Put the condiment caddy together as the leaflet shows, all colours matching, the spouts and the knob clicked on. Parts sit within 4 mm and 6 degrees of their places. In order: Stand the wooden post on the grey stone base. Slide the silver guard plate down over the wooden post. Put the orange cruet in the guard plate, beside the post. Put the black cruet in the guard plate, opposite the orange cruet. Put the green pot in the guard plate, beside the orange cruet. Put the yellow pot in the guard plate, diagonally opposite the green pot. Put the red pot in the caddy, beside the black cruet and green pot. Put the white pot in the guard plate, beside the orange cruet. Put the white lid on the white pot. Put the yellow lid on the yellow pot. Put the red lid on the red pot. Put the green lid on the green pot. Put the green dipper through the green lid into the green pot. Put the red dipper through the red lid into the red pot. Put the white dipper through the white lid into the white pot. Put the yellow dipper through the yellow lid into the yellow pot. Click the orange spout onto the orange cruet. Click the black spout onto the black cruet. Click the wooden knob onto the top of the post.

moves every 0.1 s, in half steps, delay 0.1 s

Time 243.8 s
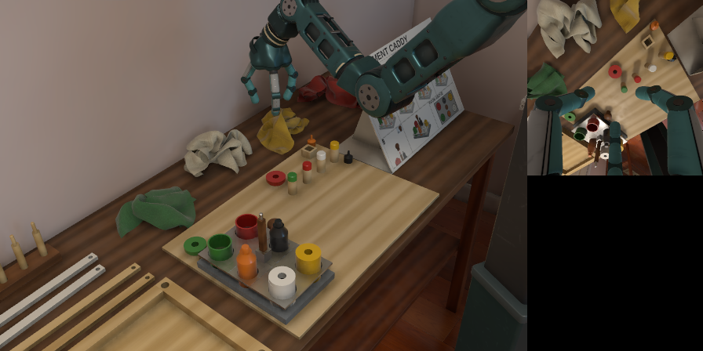C536 R495660545500600500592500462070t500457653i537522652m463522653e549629490

R499556501e503546497
R500554500e503546497
R500546500e501546499
R500542500e500546500
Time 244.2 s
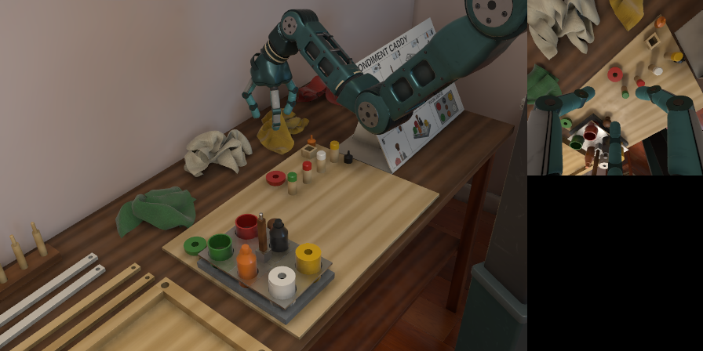C536 R495670545500600500592500462070t500457653i537522652m463522653e549638490

R500542500e500546500
R500544500e501546499
R500546500e501546499
R500546500e501546499
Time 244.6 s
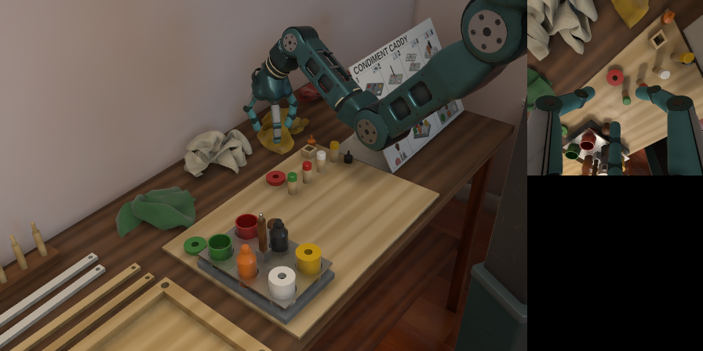C536 R495680545500600500592500462070t500457653i537522652m463522653e549648490

R500546500e501546499
R500544500e501544499
R500542500e500544500
R500544500e500546500
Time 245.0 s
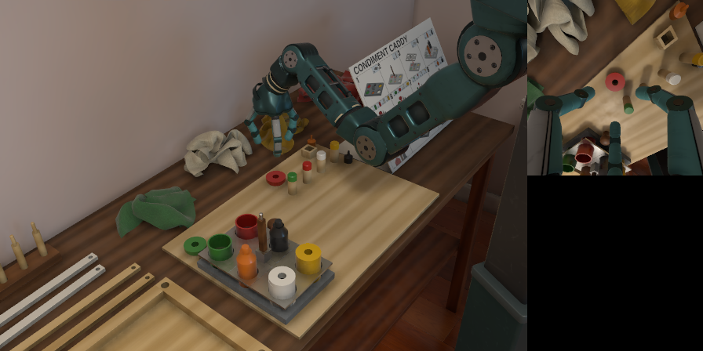C536 R495690545500600500592500462070t500457653i537522652m463522653e549657490

R500546500e500548500
R500546500e500548500
R500544500e500546500
R500544500e501544499
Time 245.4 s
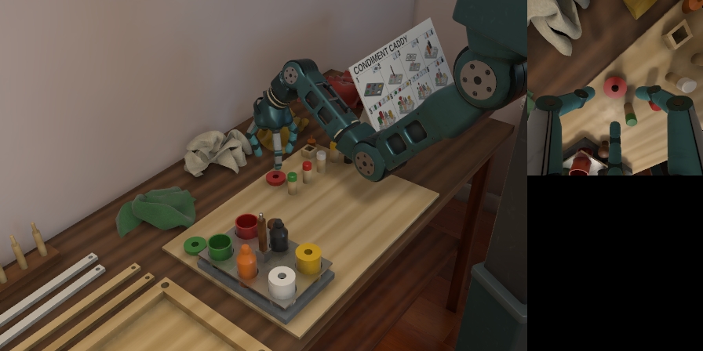C536 R495700545500600500592500462070t500457653i537522652m463522653e549667490

R500544500e501544499
R500538500e500544500
R500528500e497538503
R500516500e499524501
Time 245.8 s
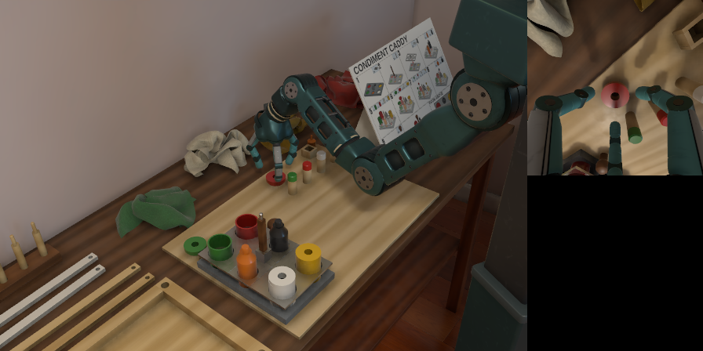C536 R495708545500600500592500462070t500457653i537522652m463522653e549676490

hold
hold
hold
hold
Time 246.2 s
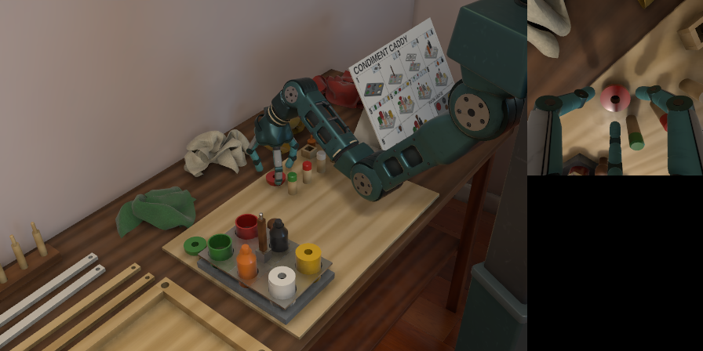C536 R495710545500600500592500462070t500457653i537522652m463522653e549678490

hold
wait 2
R501514501t500506500i495497501m505497500
R501528501t500512500i491495501m510494500
R501530501t500513500i490494500m511494500
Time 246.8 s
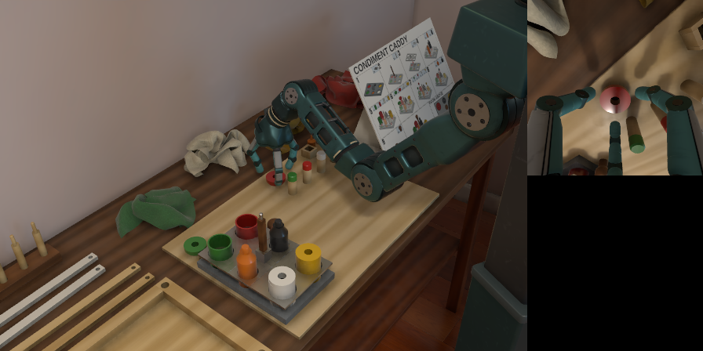C536 R495712545500600500592500462065t500460653i536521653m465520653e549679490

R500520500t500504499i495497499m505497499
Rt500512495i484491493m516491493
Rt500519492i477486489m523486489
Rt500521492i475486488m525486488
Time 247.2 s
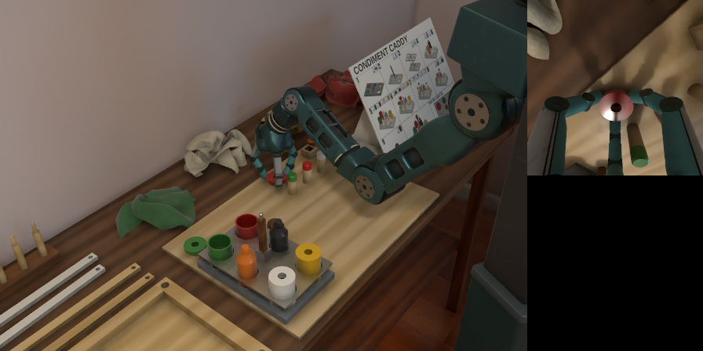C536 R495716545500600500592500462045t500470651i527516651m474515651e550680489

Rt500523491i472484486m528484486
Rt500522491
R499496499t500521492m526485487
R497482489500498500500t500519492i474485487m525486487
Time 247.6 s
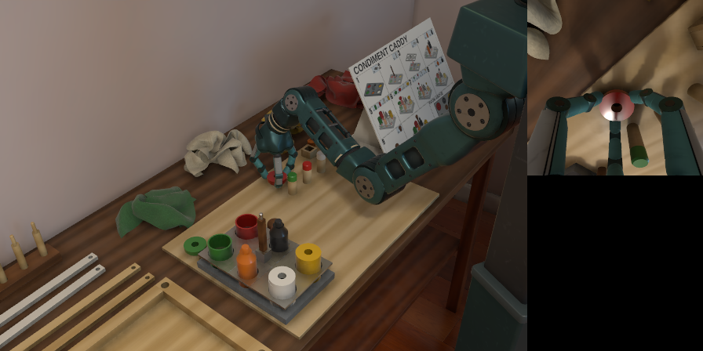C536 R495716545500600500592500462043t500471651i527516651m475515651e550680489

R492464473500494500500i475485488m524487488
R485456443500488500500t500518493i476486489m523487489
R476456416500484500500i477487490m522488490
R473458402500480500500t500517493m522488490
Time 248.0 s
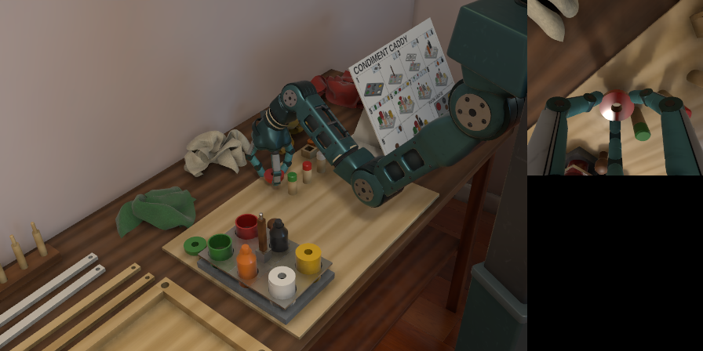C536 R494710540500600500594500466043t500471651i527516651m475515651e549680488

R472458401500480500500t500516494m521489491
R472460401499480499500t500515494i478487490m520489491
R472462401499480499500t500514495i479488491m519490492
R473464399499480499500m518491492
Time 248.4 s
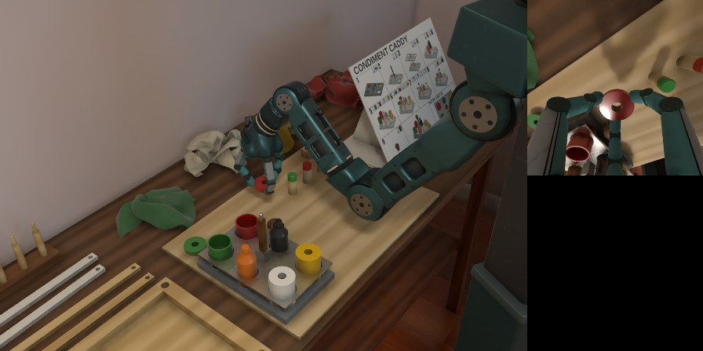C536 R487700517500600501598501481043t500472651i528516652m475514651e546682480

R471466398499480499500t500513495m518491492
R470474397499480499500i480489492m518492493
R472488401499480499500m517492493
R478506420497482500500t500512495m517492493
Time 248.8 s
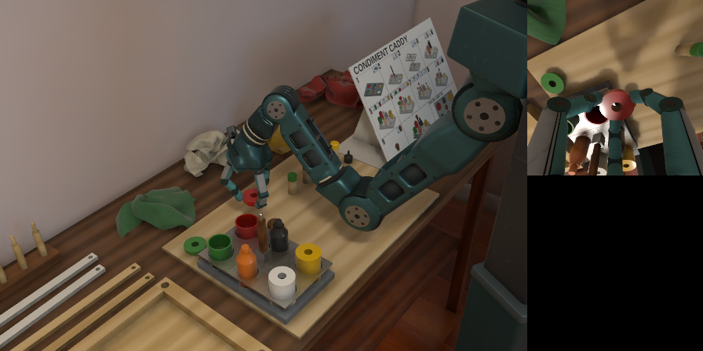C536 R482694498500600501600500493043t500472651i528516652m475514651e540683472

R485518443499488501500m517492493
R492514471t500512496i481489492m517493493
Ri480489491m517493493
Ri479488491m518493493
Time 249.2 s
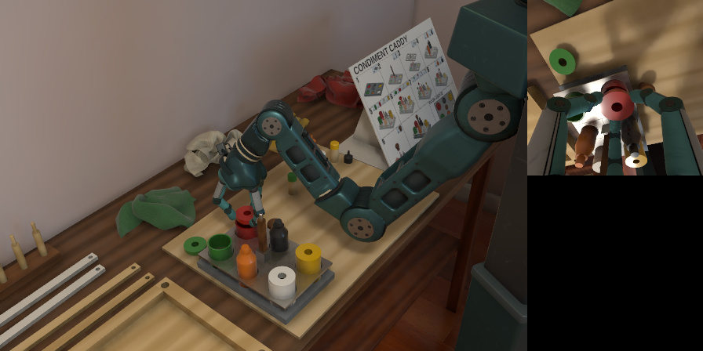C536 R478696485500600501600500502043t500472651i528516652m475514651e540684466

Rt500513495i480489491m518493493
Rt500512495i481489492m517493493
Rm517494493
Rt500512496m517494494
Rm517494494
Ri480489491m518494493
